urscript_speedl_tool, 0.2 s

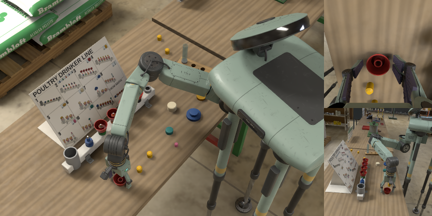R -164 1502 799, 0 100 0, -77 0 63, 76. Base. Camera 1528, 0 79 61, 100 0 0

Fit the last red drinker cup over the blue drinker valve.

speedl(in_tool([0.001, -0.002, 0.001, 0.00, 0.00, 0.00]), a=5)
rq_move(159)
set_base([0.000, 0.000, 0.00])
